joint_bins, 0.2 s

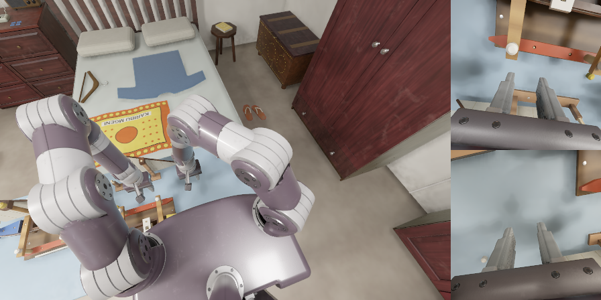R joints -38 35 43 88 1 14 36, 342 29 124, 0 0 -100, -1 100 0, 36. L joints 8 43 21 118 19 -2 -27, 348 232 130, -1 1 -100, 0 100 1, 36. Torso joints 831. Base. Head -18 60. Camera 7 -19 910, 47 -16 -87, -31 -95 0

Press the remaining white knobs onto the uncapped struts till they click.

152 127 134 134 127 116 105 98 100 149 105 129 144 129 141 97 128 128 128 128 128 128
